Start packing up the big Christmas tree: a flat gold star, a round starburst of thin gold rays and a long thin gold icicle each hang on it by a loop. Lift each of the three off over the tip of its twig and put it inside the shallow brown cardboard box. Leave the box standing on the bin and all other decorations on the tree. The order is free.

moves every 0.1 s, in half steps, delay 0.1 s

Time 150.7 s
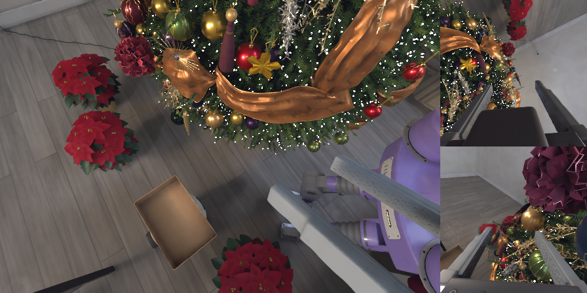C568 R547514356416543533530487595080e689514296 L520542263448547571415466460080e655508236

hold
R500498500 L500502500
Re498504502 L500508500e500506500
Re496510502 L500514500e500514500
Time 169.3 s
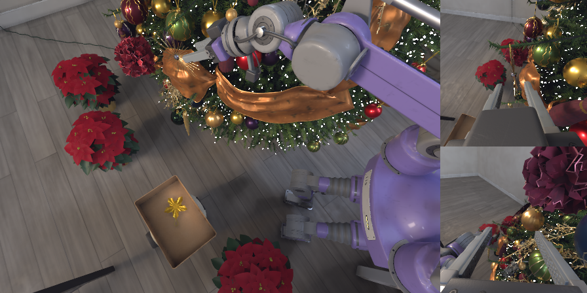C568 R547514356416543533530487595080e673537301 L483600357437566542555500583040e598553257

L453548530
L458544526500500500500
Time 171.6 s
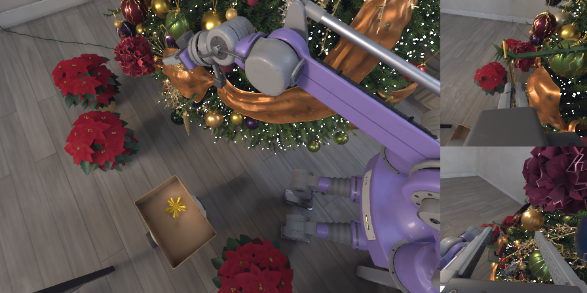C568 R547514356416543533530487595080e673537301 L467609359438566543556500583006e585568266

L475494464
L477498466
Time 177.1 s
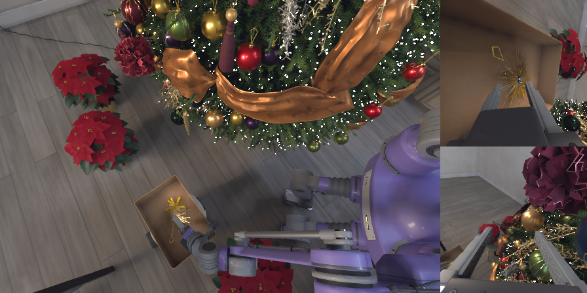C568 R547514356416543533530487595080e673537301 L468725261450574545445433550044e556602233

L528444476
L520432498493508505500
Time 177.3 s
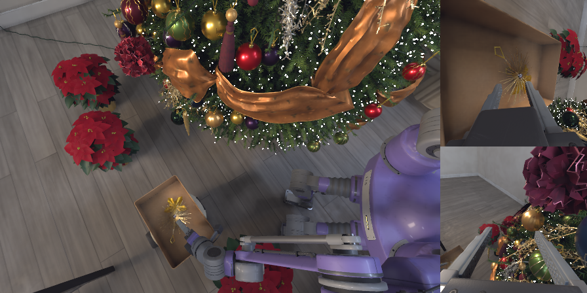C568 R547514356416543533530487595080e673537301 L471720257450574545445433550044e557598231

L512432523485518513500
L506440551480522516500
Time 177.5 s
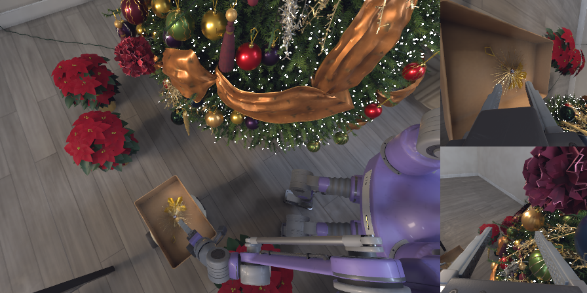C568 R547514356416543533530487595080e673537301 L473713258450574544449433555044e560590231

L506450569480522518500
L507456579480524518500
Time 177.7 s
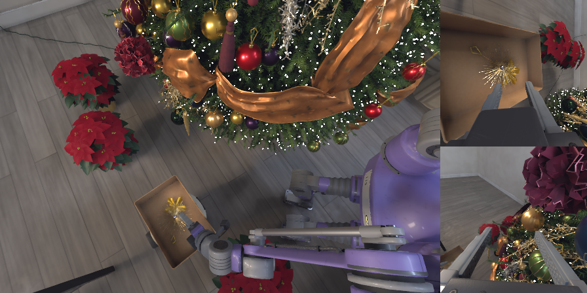C568 R547514356416543533530487595080e673537301 L474706265449575543459435564044e563584234

L507460581480524518500
L507464581480524518500
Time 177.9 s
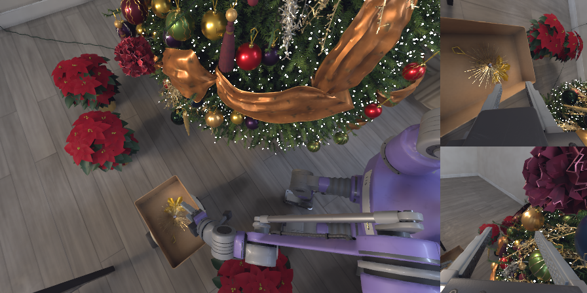C568 R547514356416543533530487595080e673537301 L475702273448574542470438572044e565580238

L509464581478524518506
L507464583478524518500
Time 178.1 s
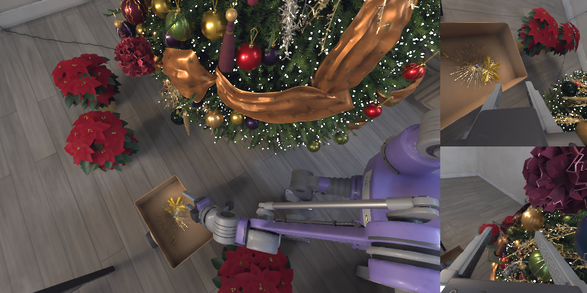C568 R547514356416543533530487594080e673537301 L476698282446574541481442579044e568577242

L507466583480524518500
L509468583480524518500
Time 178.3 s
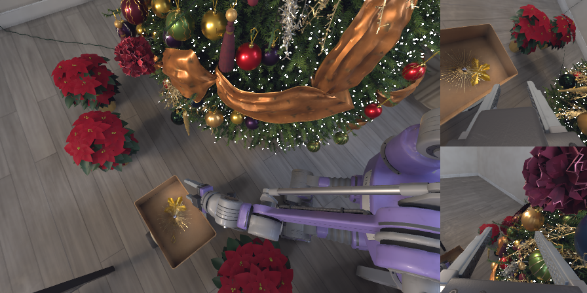C568 R547514356416543533530487594080e673537301 L476694292445573540493448585050e570574246

L509468583480524518500
L507468583480524518500
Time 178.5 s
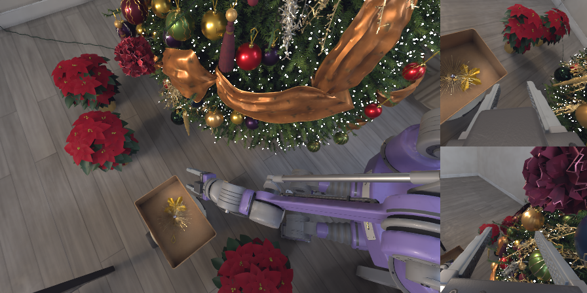C568 R547514356416543533530487594080e673537301 L477690301444573539504455589050e573572250

L507470585480524518500
L509472585480524518500
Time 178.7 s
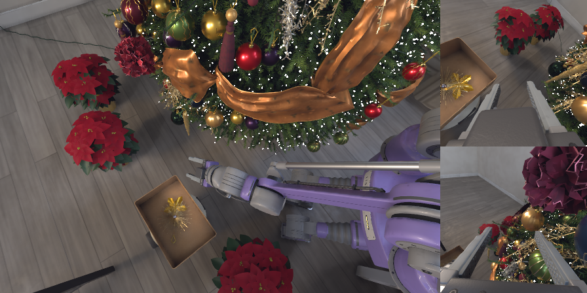C568 R547514356416543533530487594080e673537301 L478687310442572539516463592050e575571253

L509472585480524518500
L509472585480524518500
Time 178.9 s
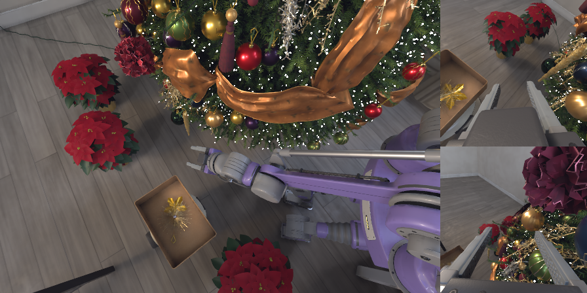C568 R547514356416543533530487595080e673537301 L479683320441571539526472592050e577571257

L507474585480524520500
L507478585480524518500
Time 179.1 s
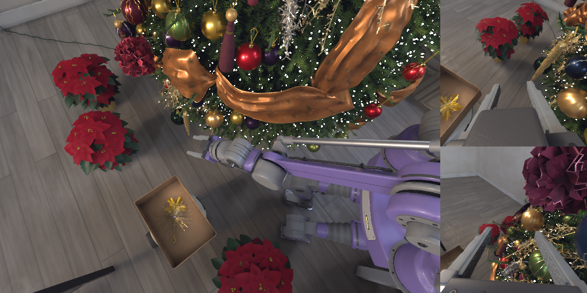C568 R547514356416543533530487595080e673537301 L480680329439569539537481591050e578571260

L507482581480522516500
L504490567485518515500
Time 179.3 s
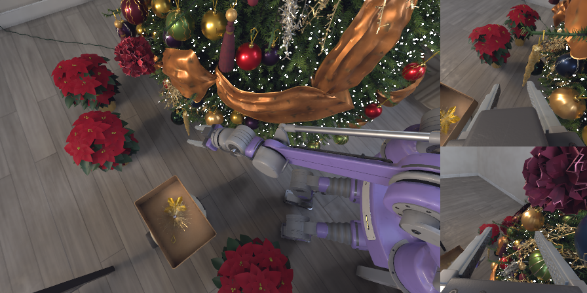C568 R547514356416543533530487595080e673537301 L481678339438568539546491588050e580572264

L504498547491514511500
L502500524
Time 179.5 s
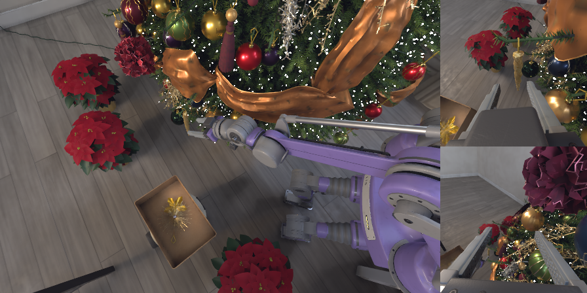C568 R547514356416543533530487595080e673537301 L481677346437567539552499586050e580574267

hold
L500500500500500500500
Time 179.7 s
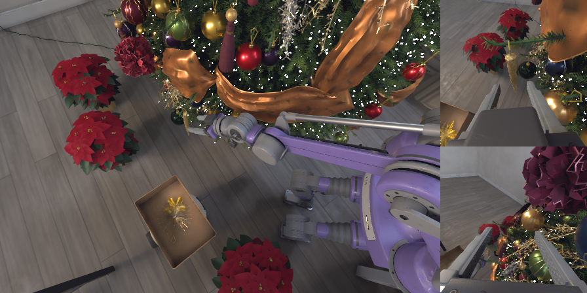C568 R547514356416543533530487595080e673537301 L481677348437567540553500585050e580575268

hold
L498504500
L487514507
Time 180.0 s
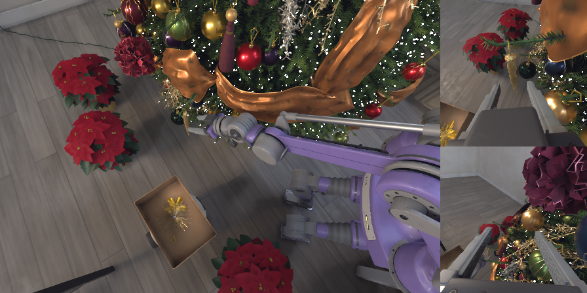C568 R547514356416543533530487595080e673537301 L481677348437567540553500585050e580575269

L475526514498500500500
L464536519
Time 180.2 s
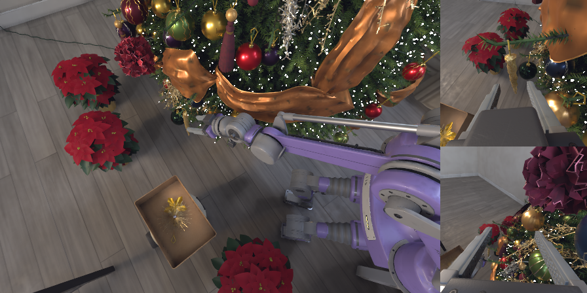C568 R547514356416543533530487595080e673537301 L479679349437567540553500585050e580577269

L462540523
L468536519
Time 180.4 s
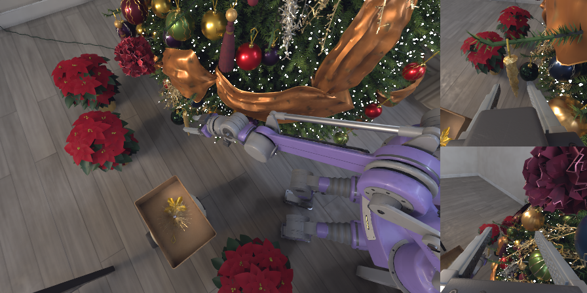C568 R547514356416543533530487595080e673537301 L475684351437567539553501585050e577582271

L477526516
L487514509
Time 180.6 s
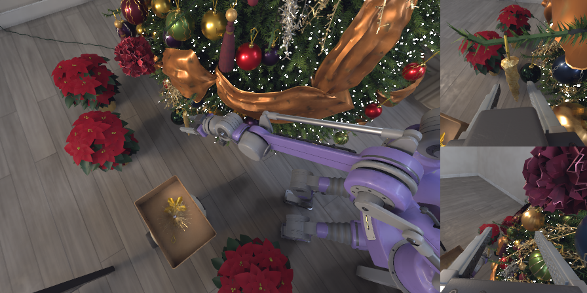C568 R547514356416543533530487595080e673537301 L472687353437567539553501585050e575588273

hold
hold
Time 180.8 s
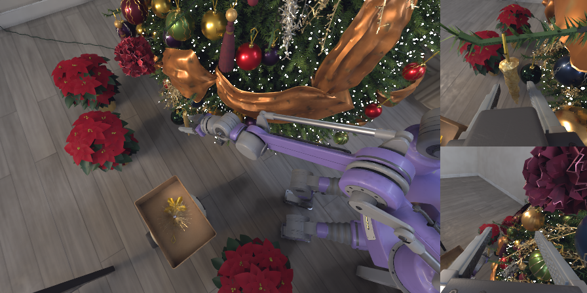C568 R547514356416543533530487595080e673537301 L471688354437567539553501585050e574591274

L500500500500500500463
hold
hold
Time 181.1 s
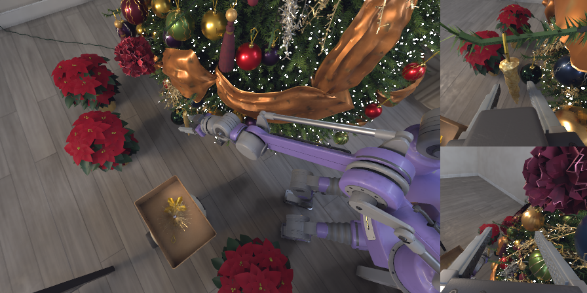C568 R547514356416543533530487595080e673537301 L471688354437567539553501585050e574591274

hold
hold
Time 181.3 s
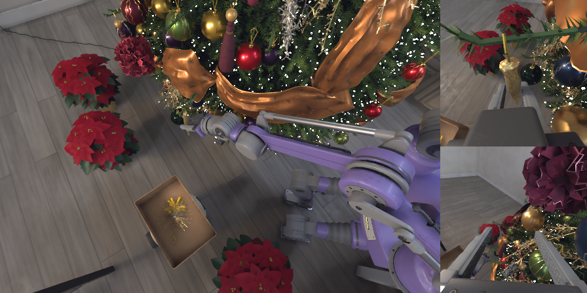C568 R547514356416543533530487595080e673537301 L471688354437567539553501585021e574591274

hold
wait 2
L498494496
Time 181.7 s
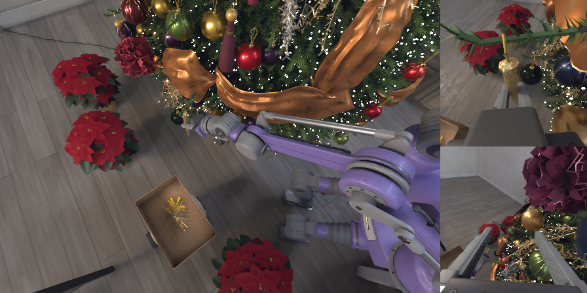C568 R547514356416543533530487595080e673537301 L471688354437567539553501585015e574591274

L495488492
L491488485
